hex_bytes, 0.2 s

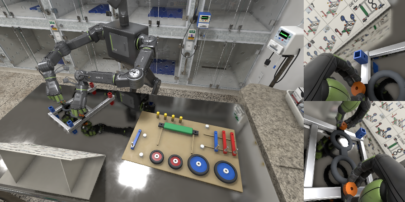R -563 679 712, 1 100 -4, 42 -4 -91, 20, tips 15 30 124, 24 65 125, 6 65 125, -10 40 61, -21 40 55. L -406 680 601, 0 100 -4, 16 4 99, 19, tips 16 -29 124, 24 -64 125, 6 -64 125, -10 -40 61, -21 -40 55. Base. Camera 725, 1 69 73, 100 -1 0

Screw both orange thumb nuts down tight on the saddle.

80A8037FE80D7D4BE7F268008008008008008008008008008018017EE7FA7FA7F08027FC804802844BEFF3E8008008008008008008008008008027FA7DE7F98067F4800800800
